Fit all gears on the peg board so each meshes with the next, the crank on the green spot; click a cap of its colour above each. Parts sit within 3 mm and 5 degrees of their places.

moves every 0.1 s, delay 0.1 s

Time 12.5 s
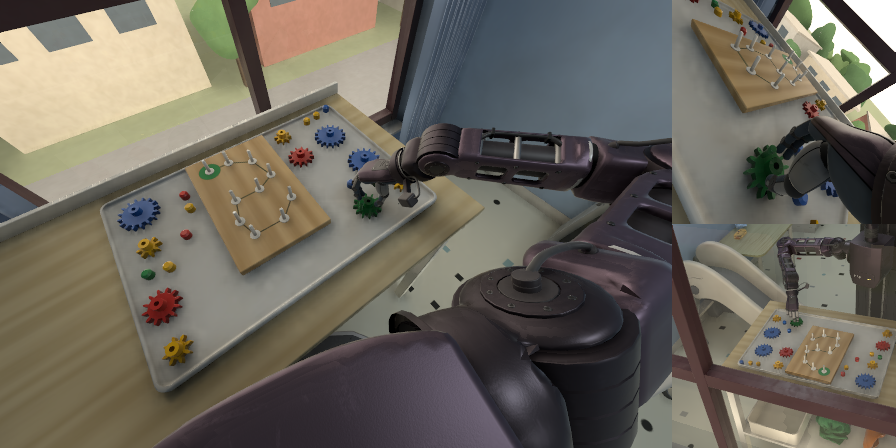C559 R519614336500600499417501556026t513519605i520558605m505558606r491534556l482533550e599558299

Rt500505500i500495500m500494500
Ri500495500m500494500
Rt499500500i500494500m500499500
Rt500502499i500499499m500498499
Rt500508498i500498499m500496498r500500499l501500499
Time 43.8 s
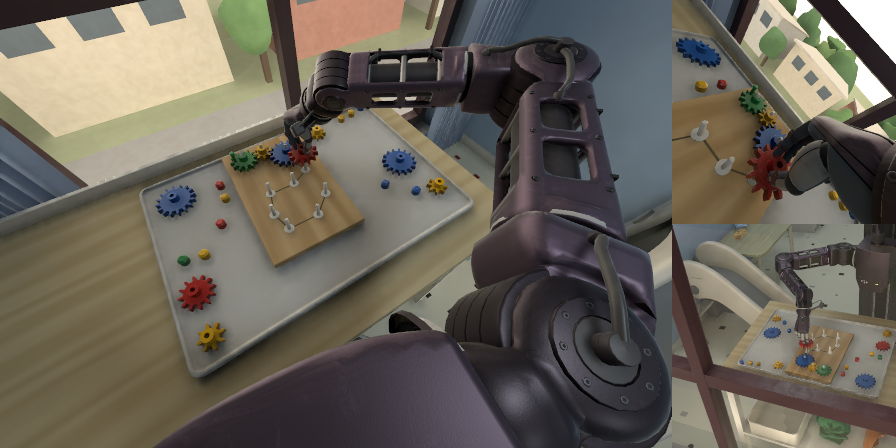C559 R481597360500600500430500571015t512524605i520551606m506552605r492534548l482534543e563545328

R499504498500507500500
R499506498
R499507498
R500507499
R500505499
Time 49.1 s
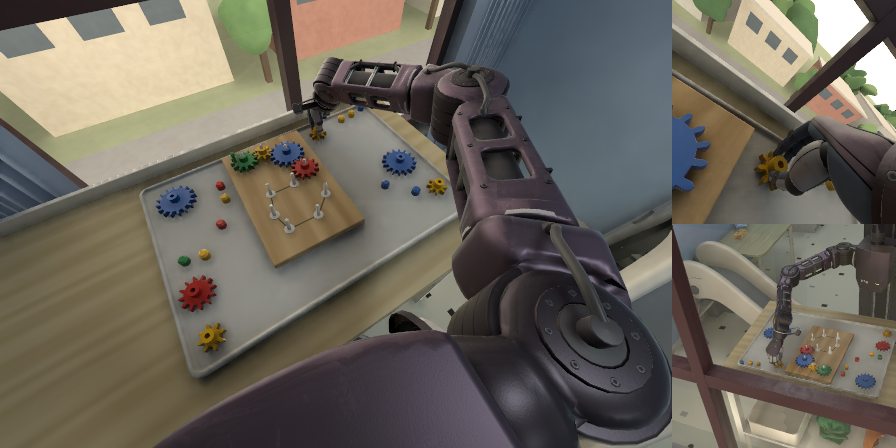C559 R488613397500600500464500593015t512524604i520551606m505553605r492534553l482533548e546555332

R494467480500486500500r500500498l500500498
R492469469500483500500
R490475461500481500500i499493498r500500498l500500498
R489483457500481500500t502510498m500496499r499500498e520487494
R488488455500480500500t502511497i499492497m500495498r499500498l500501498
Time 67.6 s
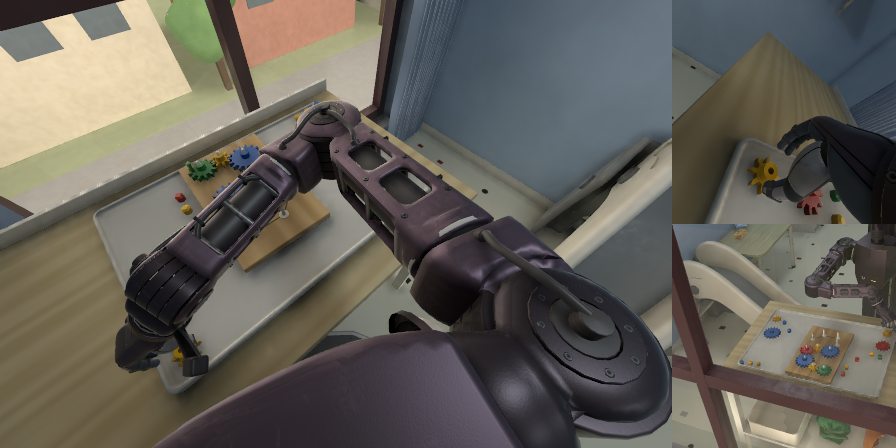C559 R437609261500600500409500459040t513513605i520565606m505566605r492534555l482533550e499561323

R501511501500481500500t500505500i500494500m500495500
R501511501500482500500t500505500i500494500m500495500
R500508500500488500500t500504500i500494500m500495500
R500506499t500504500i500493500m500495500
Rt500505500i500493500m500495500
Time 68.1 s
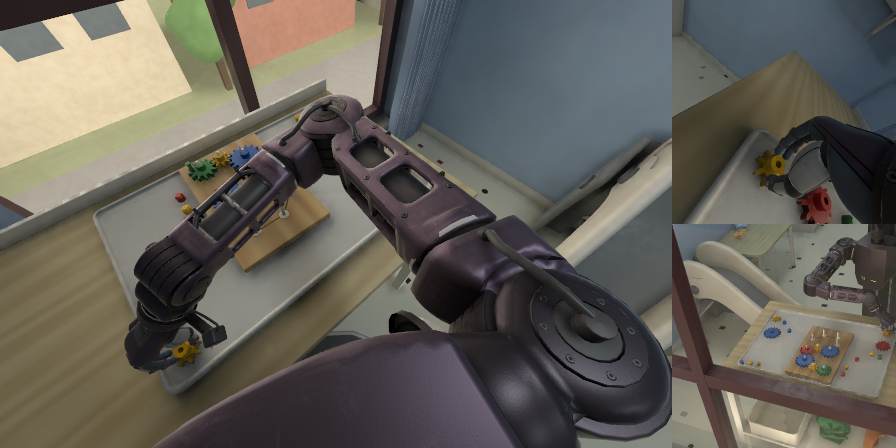C559 R437614261500600500421500439024t513520605i520555606m505558605r492534555l482533550e500560324

R500501499t499505500i500493500m500495500
Rt499505500i500493500m500495500
Rt500500499i500498499m500495500
Rm500495500
Rt501507498i499495498m500499499
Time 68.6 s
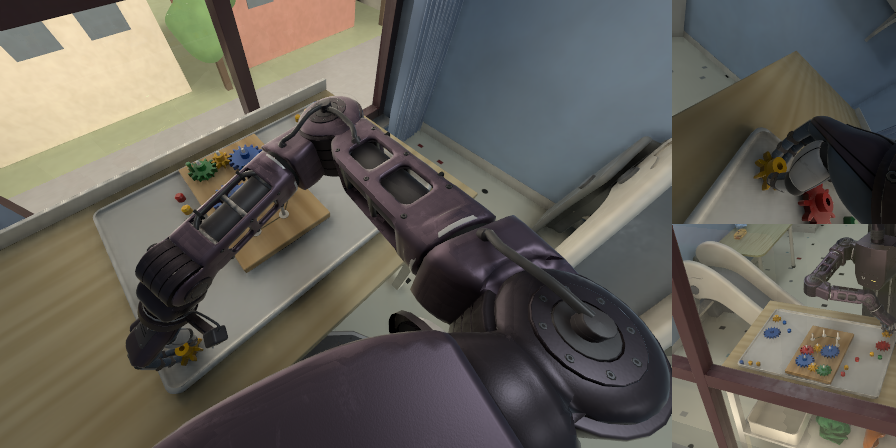C559 R437614261500600500421500439017t512521605i521550606m505552606r492534555l482533550e500561324

Rt501513498i499493499m500499499r500500498l501500499
R500493501500501500500l501500498
R500482503500503500500t501510498m500497498r500500497
R502472513500506500500i498492497m500496498l500500498
R505468529500509500500r500500498l500500498e523472513
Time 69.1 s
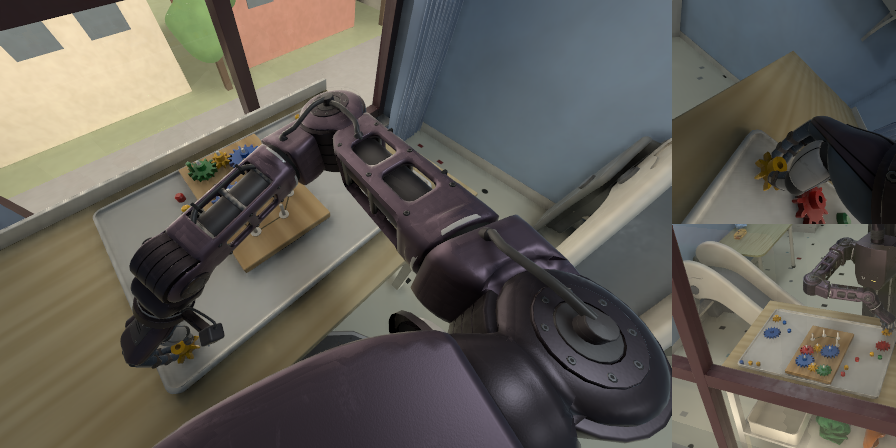C559 R437610262500600500419500441015t512523605i521549607m506552605r492533553l483533548e501559324

R507471542500510500500
R508477550500511500500t502511498r500500498l501501498
R508485554500512500500i498494498r500500498
R509490557500512500500t502512497r500500498l500501498
R509494557500512499500i498493498r500501498
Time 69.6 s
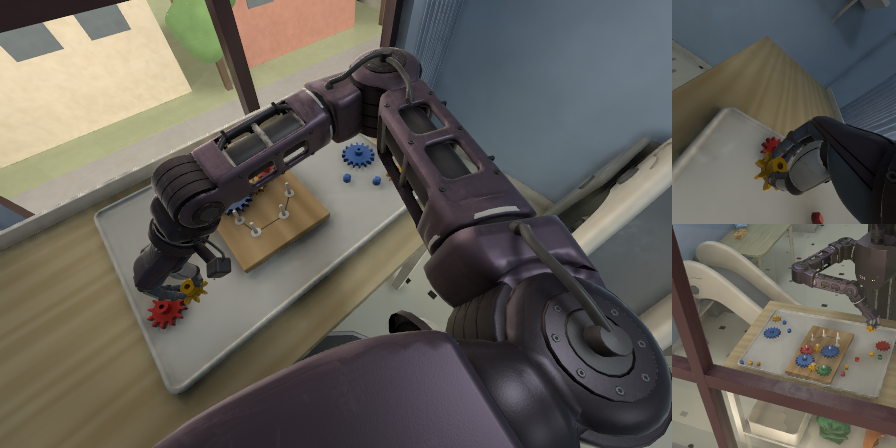C559 R441598288499600500409499459015t512523605i521549606m506552605r492533550l483534545e520549332

R509496557501512499500
R508498556501512500500l500501499
R508499556501511500500i498492497m499495498r499501499
R508499553500511500500
R507499544500509500500t502512497i498491497r500501499
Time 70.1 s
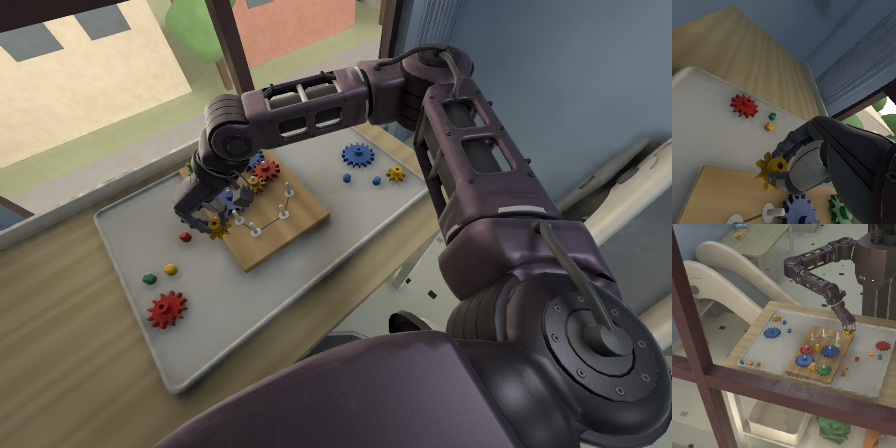C559 R445597314500600500403500476015t512523605i520549606m505552605r492535548l482535543e531549333

R505501530501507500500r500501499
R502502514
R500502503
R499502498e499498501
R499502498e499498501
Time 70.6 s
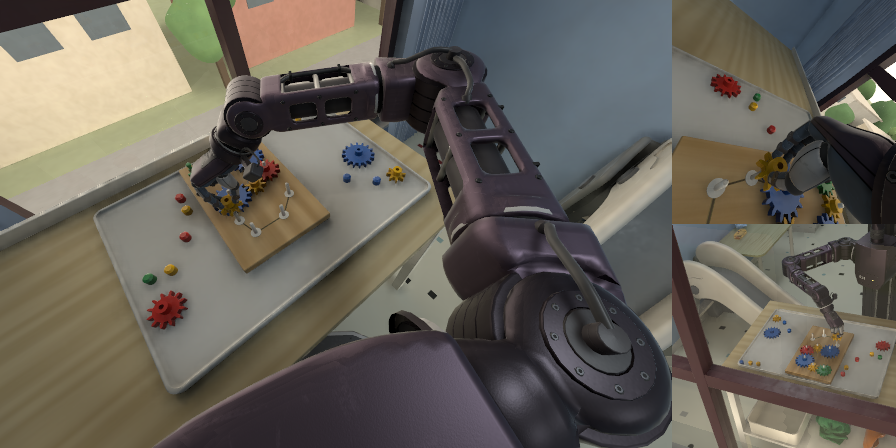C559 R447598324500600500401500484015t512523605i520549606m505552605r492536547l482535543e536550333

Re499499500
hold
hold
R500501498500505500500
R501503497500510500500
R501506497500508500500
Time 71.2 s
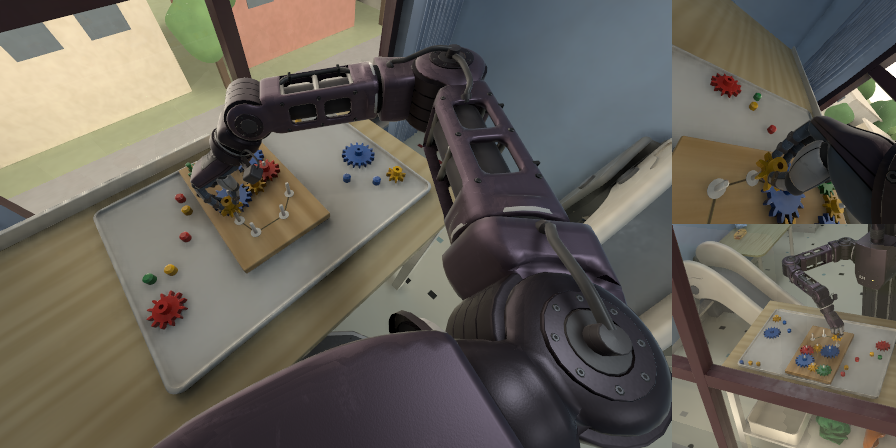C559 R447599324500600500401500486015t512523605i520549606m505552605r492536547l482535543e536549333

R501508498500504500500
R500508498
R499506499
R499503499
hold
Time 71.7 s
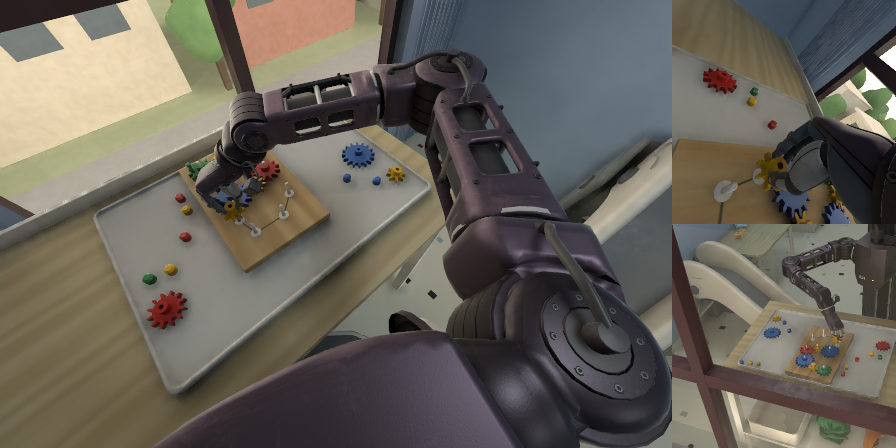C559 R447602324500600500400500494015t512523605i520549606m505552605r492536547l482535543e536551333

hold
R499506499
R499512500
R499516500
R500514499e500504500
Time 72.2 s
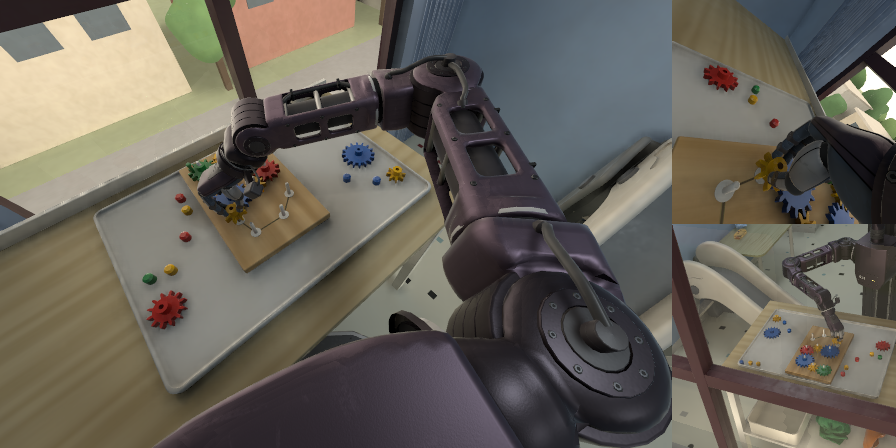C559 R447605324500600500400500494014t512523605i520549606m505551605r492536547l482535543e536553333

R500511499
R499507499
hold
hold
Rt501513496m500497499
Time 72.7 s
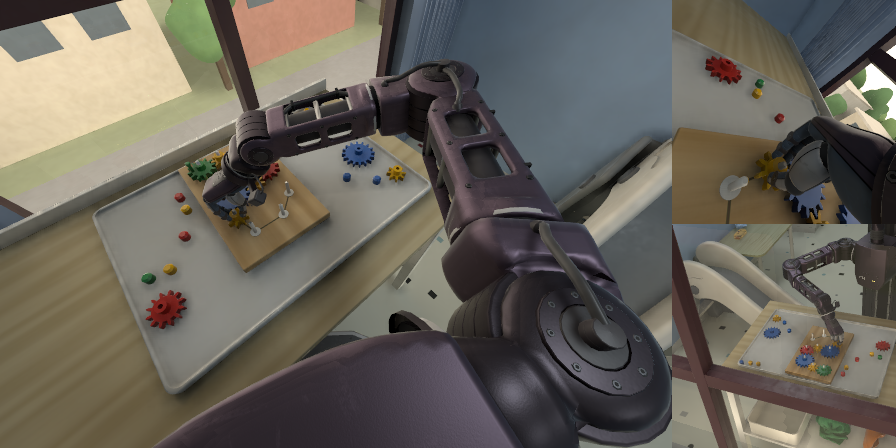C559 R447609324500600500400500494014t512523605i520549606m505551605r492536547l482535543e536553333

hold
hold
Rt501507499i499496499m500498500
Rt501500500i500501500m500499500
R500499499t500498500i500502500m500502500
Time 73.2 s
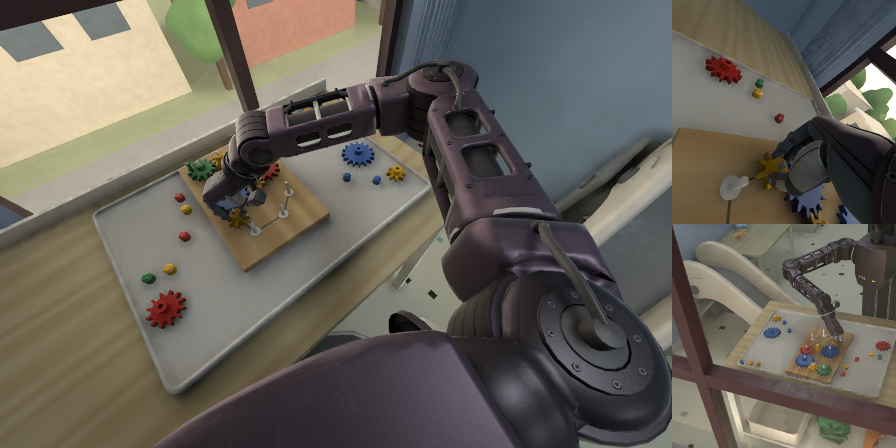C559 R447609324500600500400500494016t511522605i520549606m505552605r492536547l482535543e536553333

R500497499t500496500i500504500m500504500
R499490498t500491500i500516500m500511500r500500501l500500501
R497483494t501488500i499518499m500514500r500499504l500499503
R489486480500499500500t501493500i499513499m500510500r500499503
R480493464500497500500t501498500r500499505l501498503
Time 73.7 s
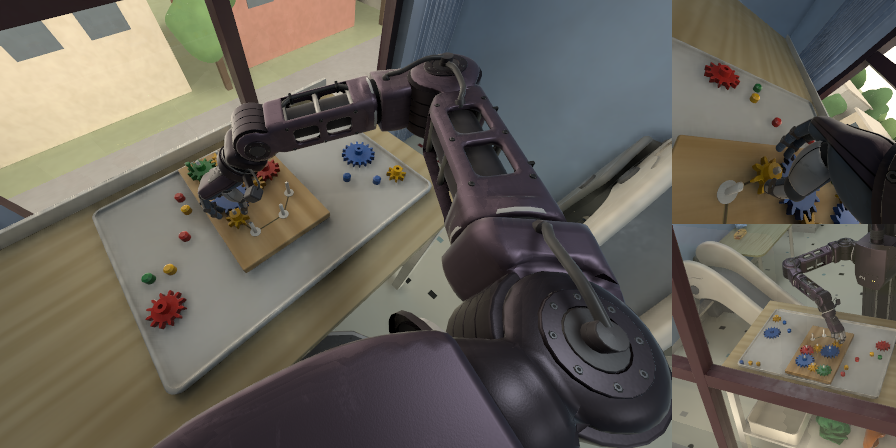C559 R446604321500600500400500494042t512511605i520566606m505565605r492535550l482534546e534551333

R474498453500496499500r500499504l501499503
R472500448500496499500i500499500r500499504l501499502
R471500447500496500500r500500502
R471500447500496501500l500500501e456501490
R472502448500496500500r500500501l500500501
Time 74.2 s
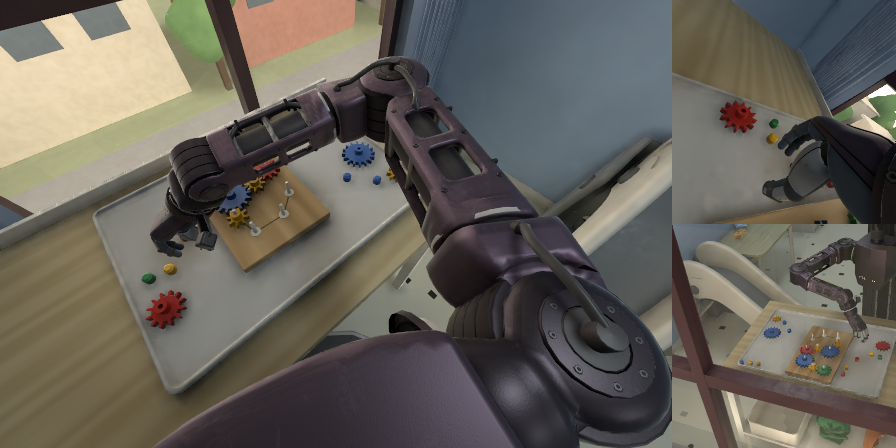C559 R434604299500600500401500488042t513512605i520567606m505566605r492534555l483533548e519552331

R473505449500496500500l500500501
R477509457500497500500l500500501
R483512467500498501500
R491511481
R497507493500499500500
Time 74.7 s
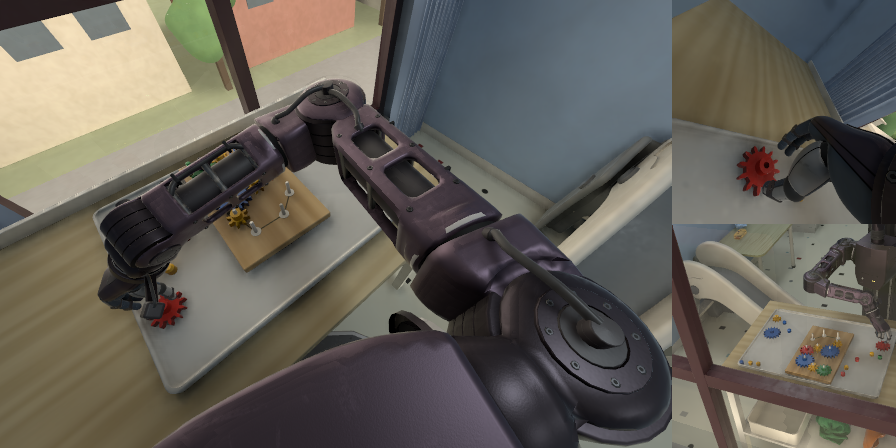C559 R423608279500600500402500482042t513512605i520566606m505566605r492534556l482533550e500555324

hold
hold
hold
hold
R500504500t500505500i500495500m500495500
R500508500
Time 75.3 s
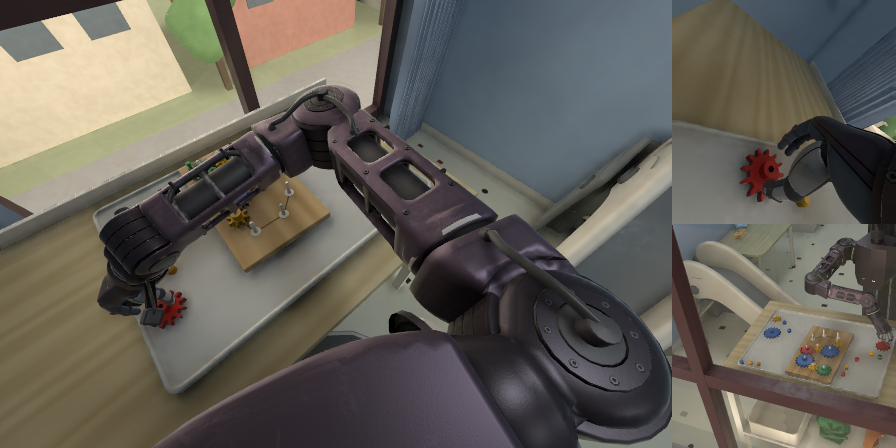C559 R423609278500600500402500482040t513512605i520565606m505565605r492534556l482533550e498557324

R500511500t500505500i500494500m500495500
R501511500t500506500i500494500m500495500
R500509500i500494500m500495500
R500506500t500505500i500494500m500495500
R500503499t500506500i500494500m500495500
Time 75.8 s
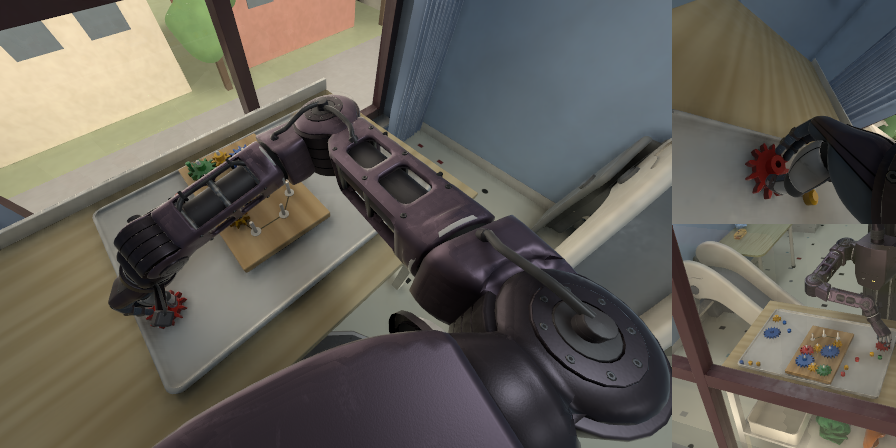C559 R423614279500600500402500482023t513520605i520556606m505557605r492534556l482533550e499560323

Rt500506500i500494500m500495500
Rt500506500i500494500m500495500
Rt500501499i500499499m500495499
Rt500506498i500496498m500499499
Rt501511497i499495498m500498498r500500498l500500499
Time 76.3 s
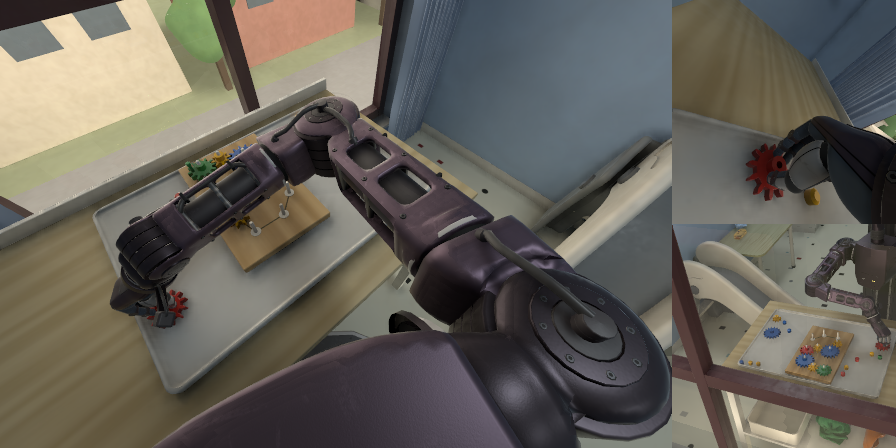C559 R423614278500600500402500482017t512522605i520552606m505552606r492534556l482533550e499560323

Rt501513497i499494499m500497499l501500498
R500493500t501510498i499495499m500497499r500500497
R502481502l501500498
R509470509500498500500i499494498m500496498r500500498l500500498
R519465520500497500500r500500498l500500498e525471514
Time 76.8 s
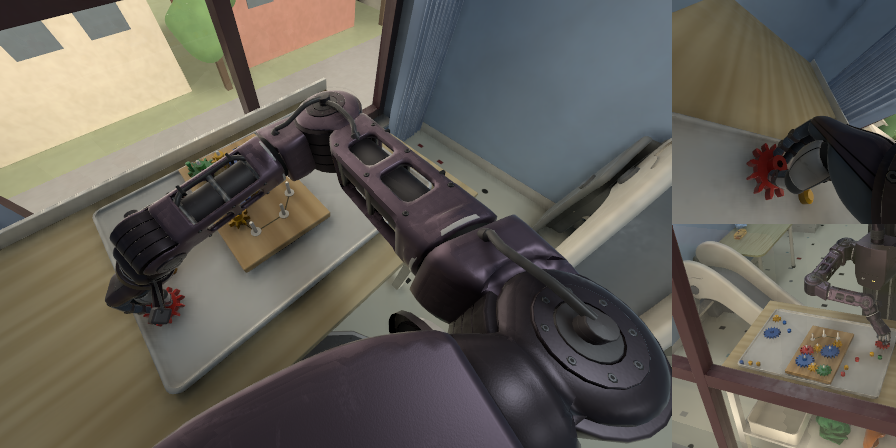C559 R424608280500600500402500481015t513525605i520552606m505553605r492534553l483533547e501556325

R529469531500497500500t501510497i499494498r500500498l500500498e538472518
R535476538500497500500t501511497i499494498r500500498
R538484541500497500500t501512496i499493498m500496498r500500498l500501498
R539491542500497500500m500495498r500500498
R539495542500497499500t501512497r500501498
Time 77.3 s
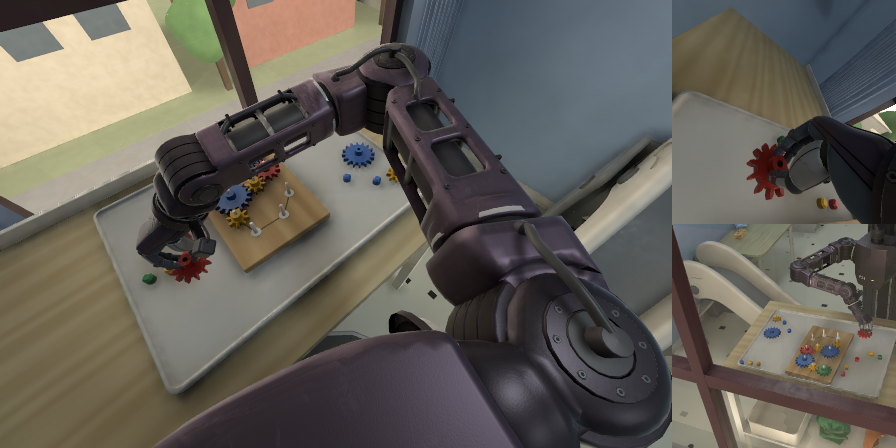C559 R441598298499600500403500476015t513525604i521552606m505553605r492533549l482533544e524548332

R539498542500497499500l500501499
R536499539500497499500
R531500533500497500500
R521500523r499501499l500501499
R510502510
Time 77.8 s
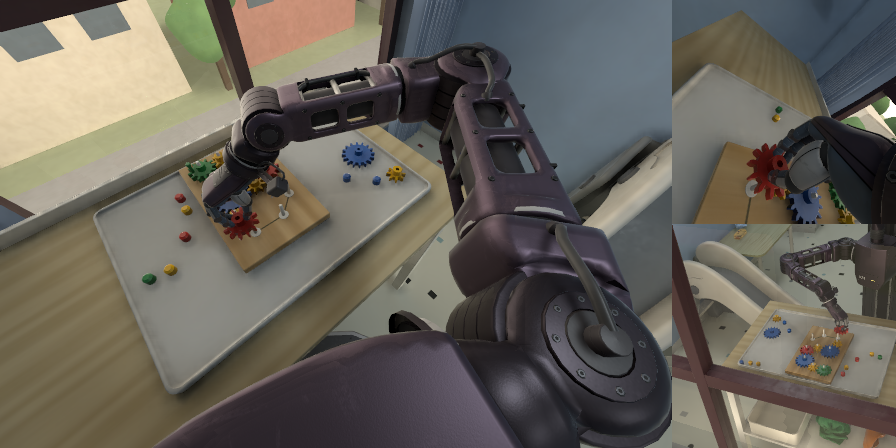C559 R456597315499600500404499472015t513525605i521552606m505552605r492534548l482534543e542549333

R502503502
R499503499
hold
hold
hold
R500502499500498499500
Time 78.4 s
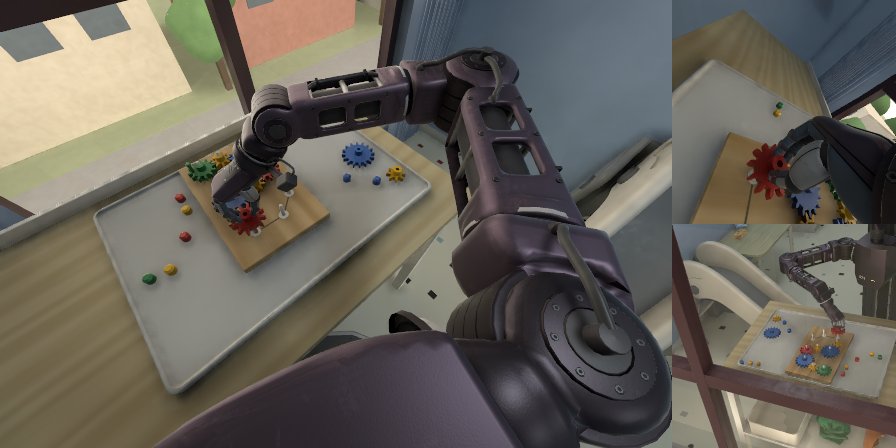C559 R458598317500600500404500471015t513525605i521552606m505552605r491535547l482535543e545550332

R500504499500497499500
R500506499
R500508499e499501500
R500507499
R499505499
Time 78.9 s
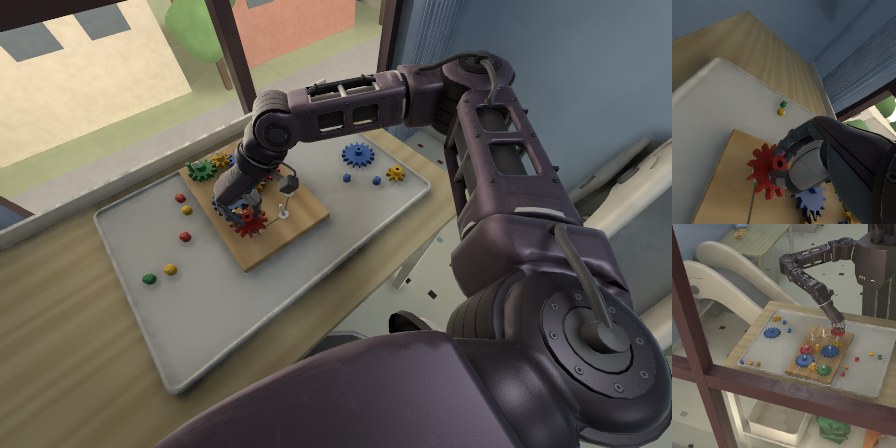C559 R458601317501600500405501469015t513525605i521552606m505552605r491535547l482535543e545551332

hold
hold
hold
R500506499t502512497i498492498r500501499
R499513499
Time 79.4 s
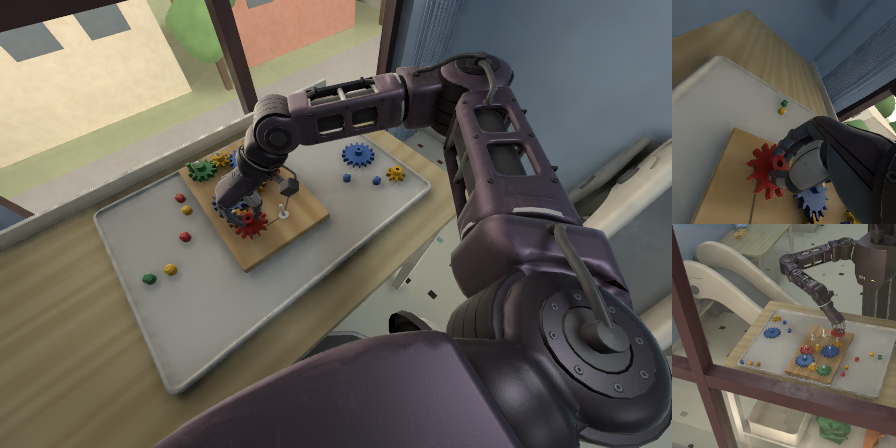C559 R458602317501600500405500469015t513525605i521552606m505552605r491535547l482535543e545551332

R499516499
R499514499
R500510499
R500507499
hold
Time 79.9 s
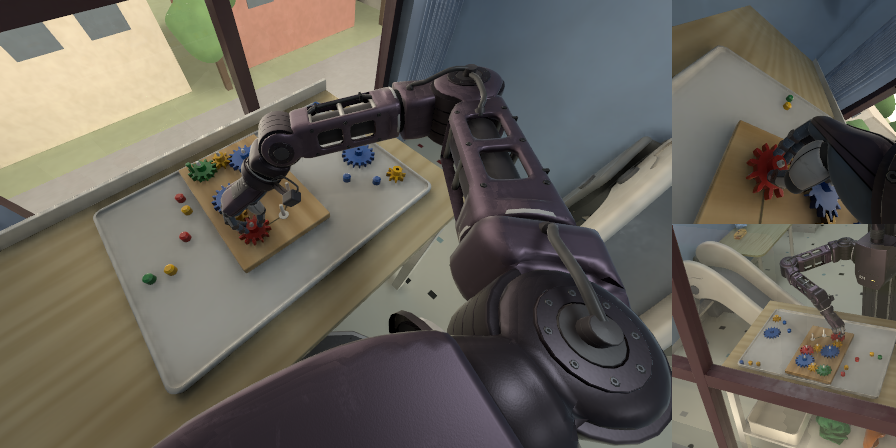C559 R458609317501600500405500469015t513525605i520552606m505552605r491536547l482535542e544555332

hold
hold
Rt501506499i499496499m500498500
Rt500501500i500499500m500499500
R499499499t500498500i500502500m500502500
R499497499t500496500i500504500m500504500
